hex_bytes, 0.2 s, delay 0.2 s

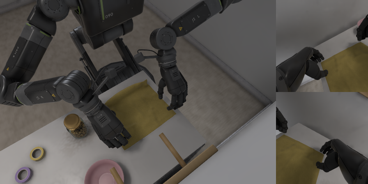R -73 601 218, 21 97 10, 58 -4 -82, 38, tips 15 20 124, 21 74 125, 4 74 125, -13 74 122, -28 76 109. L 82 601 326, -15 97 -16, -57 5 82, 38, tips 15 -20 125, 21 -74 125, 4 -73 125, -12 -73 122, -27 -75 109. Camera 660, -3 85 52, 100 3 0

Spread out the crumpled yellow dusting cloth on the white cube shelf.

80380180880080080099F8008008008008008008008008008008008008008008007FB80280B800800800986800800800800800800800800800800800800800800800
